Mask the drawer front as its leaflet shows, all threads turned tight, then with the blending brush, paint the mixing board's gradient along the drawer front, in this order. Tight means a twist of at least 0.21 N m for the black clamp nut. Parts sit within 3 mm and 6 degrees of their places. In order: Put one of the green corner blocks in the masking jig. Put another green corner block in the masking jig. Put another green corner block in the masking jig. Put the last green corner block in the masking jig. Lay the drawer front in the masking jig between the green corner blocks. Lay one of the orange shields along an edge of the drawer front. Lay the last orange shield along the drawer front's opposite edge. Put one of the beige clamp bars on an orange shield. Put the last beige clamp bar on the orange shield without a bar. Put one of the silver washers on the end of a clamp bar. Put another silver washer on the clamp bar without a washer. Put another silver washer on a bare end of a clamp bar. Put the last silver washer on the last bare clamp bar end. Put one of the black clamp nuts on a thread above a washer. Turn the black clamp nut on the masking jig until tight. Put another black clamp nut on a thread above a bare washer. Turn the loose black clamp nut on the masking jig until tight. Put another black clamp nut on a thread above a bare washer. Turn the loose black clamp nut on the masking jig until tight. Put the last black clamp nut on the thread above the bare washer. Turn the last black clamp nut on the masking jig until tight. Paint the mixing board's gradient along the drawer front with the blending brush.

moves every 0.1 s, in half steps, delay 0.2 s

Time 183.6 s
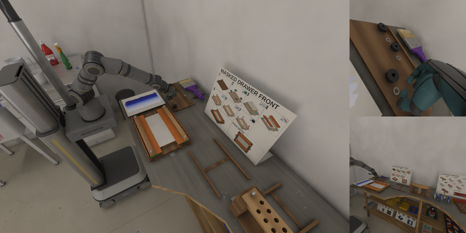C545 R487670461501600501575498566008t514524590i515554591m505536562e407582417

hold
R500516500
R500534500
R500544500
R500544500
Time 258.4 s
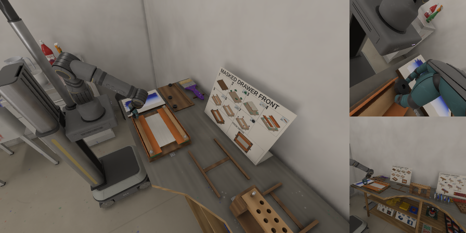C545 R435663416500600500435500576019t513518605i512560605m506538553e388575402

Rm499500505
R515498497m499500504
R541498494
R555498486
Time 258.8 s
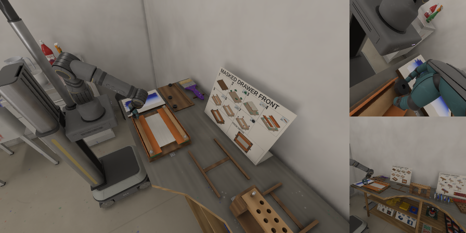C545 R435663416500600500435500576024t512514605i512564605m505537560e388575402

R553498476
R531500466
R504500454
R475500451
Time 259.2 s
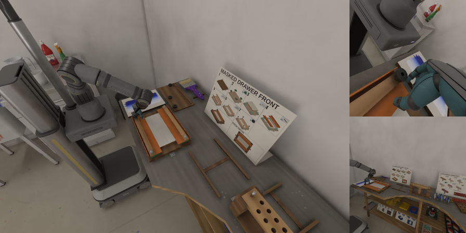C545 R442663414500600500435500576024t512514605i512565605m505536562e392579399

R454500455
R440500469500498500500i502501501
R443502497i501507501
R469502526i500508501
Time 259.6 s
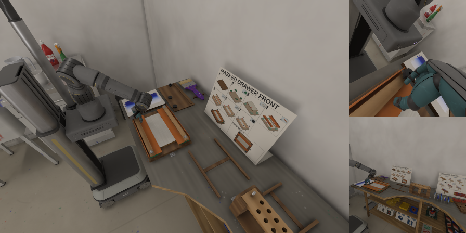C545 R440662407500600500435500576021t512514605i512558604m505536562e391579398

R497500544
R526500547i499501500
R549500548
R557500531i498498500
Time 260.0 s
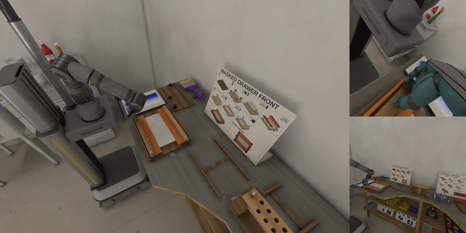C545 R434663409500600500434500575024t512514605i514565605m505536562e387576400

R555500506i498493500
R532500477i499491500
R504500457i500494499
R477500453i500495499
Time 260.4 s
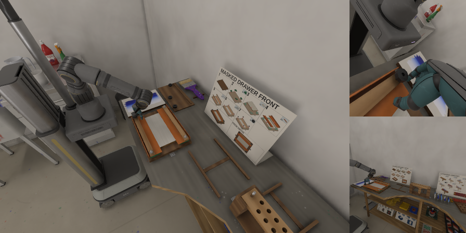C545 R442663414500600500434500575025t512514605i512567606m505536562e392579399

R453500456
R442500473i501500500
R447502498i500505501
R470502524i500507501
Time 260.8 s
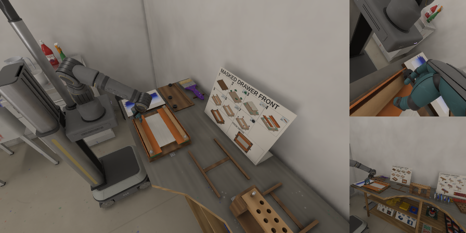C545 R439662407501600500435500576020t512514605i512557604m505536562e391579398

R499500543i500505501
R526500550i500505501
R548500549
R560500534i497503500
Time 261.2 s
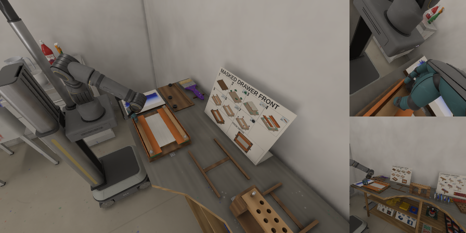C545 R434663409500600500434500575022t513514605i515561605m505536562e387576400

R556502507
R532500477i498493499
R503500458i500495499
R477500453
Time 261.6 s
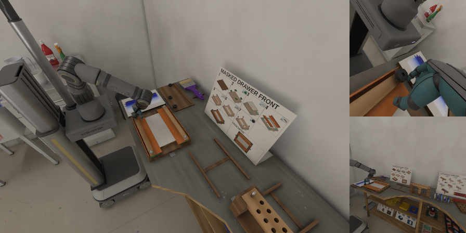C545 R442663414500600500434500575026t512514605i512568606m505536562e392579400

R454500455
R440500469
R441502496i501505502
R469502526i500507502
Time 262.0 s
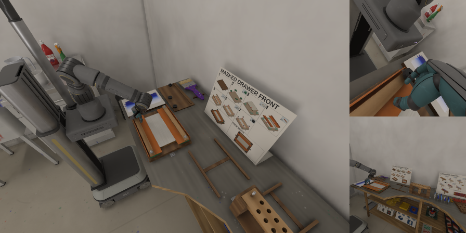C545 R440663407501600500435500576021t512514605i512558604m505536562e391579398

R499500543
R528500548
R549500548i499504500
R559500532e535526485
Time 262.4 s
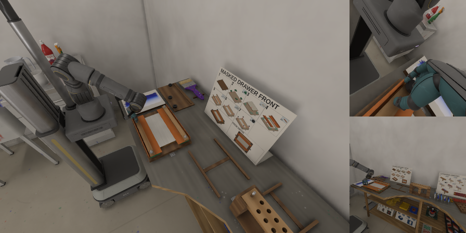C545 R434663409500600500434500575023t513514605i514563606m505536562e387576400

R555500506i498494499
R532500477i499492499
R503500458i499494499
R477500453i500495499
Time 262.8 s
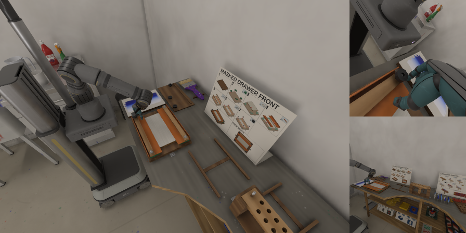C545 R442663414500600500434500575026t512514605i513568605m505536562e392579399

R454500455
R442500470i501499500
R446500497i500504501
R470502524i500506502
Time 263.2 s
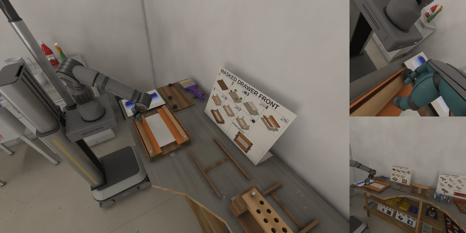C545 R439663407501600500435500576021t512514605i512558604m505536562e391579397

R499500543i500504501
R526500550i500504501
R548500549i499504500
R554500541i497504500
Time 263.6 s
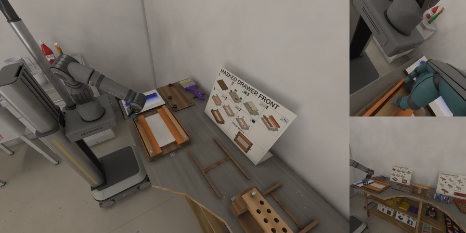C545 R434663409500600500434500575022t513514605i514562605m505536562e387576400

hold
R522500508i498493500
Ri500496500
hold
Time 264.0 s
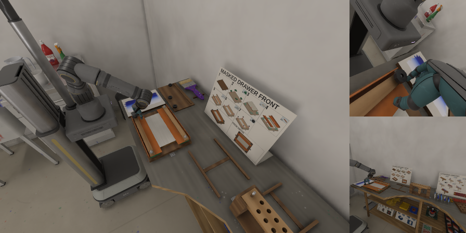C545 R441663415500600500434500575025t513514605i512568606m505536562e391578400

hold
R501500498
R507498488499506502500
R513498475499512502500
R504498460
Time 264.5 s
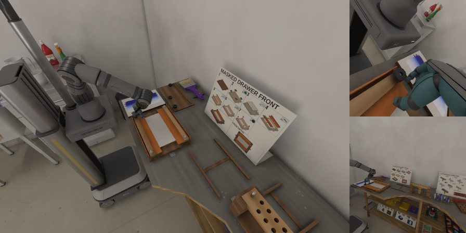C545 R441663415501600500434500575024t512514605i513565606m505536562e392579399

R486498450500508500500
R463498454
R445500463
R439500483i501504500
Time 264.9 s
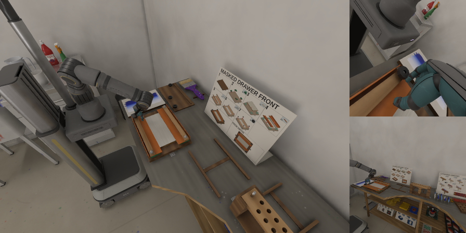C545 R442663411500600500438500579024t512514605i511565605m505536562e392580398

R453500510i501508501
R485500534i500508501
R512500546i500502500
R537500546
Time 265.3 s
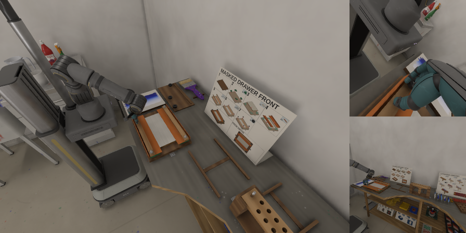C545 R435663407500600500439500579023t512514605i513563605m505536562e387576399

R555500540
R560500518i497496500
R549500491500502500500i498492500
R519500467i499491500
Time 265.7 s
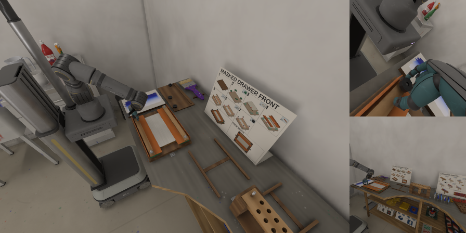C545 R437663413500600500438500579028t513514605i514572605m505536562e389577400

R491500454i500496500
R464500455
R445500463
R440500485i501503500
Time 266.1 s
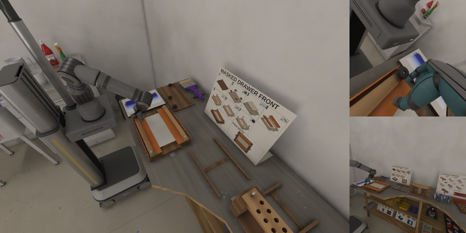C545 R442663411500600500439500579024t512514605i511564605m505536562e392579398

R454500512i501506500
R485500534i500505500
R513500547
R537500546i499503500
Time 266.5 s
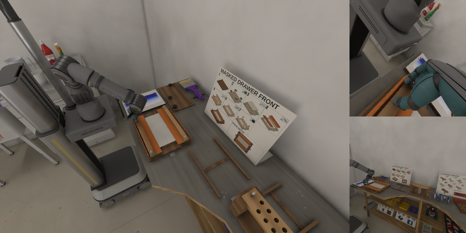C545 R435663406500600500439500579023t512514605i513562605m505536562e387576399

R557500541
R562500519e535528479
R549502491i498493500
R518500466i499493500
